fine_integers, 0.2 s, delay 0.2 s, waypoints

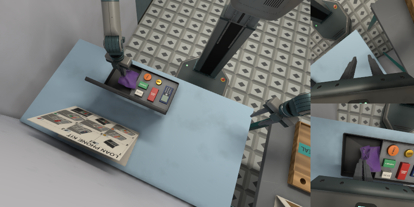R 554 -516 78, 0 0 -100, -1 100 0, 3. L 515 258 124, 3 -6 -100, 45 89 -4, 44. Base. Camera 905 -177 903, -30 -10 -95, -41 91 3
55385,-51587,7790,175,-31387,-37,325,51544,25790,12370,7103,30194,-829,4443,0,0,0

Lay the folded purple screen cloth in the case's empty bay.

55374,-55283,3610,184,-31429,24,0,51530,25793,12379,7329,30111,-915,4443,-33,51,2
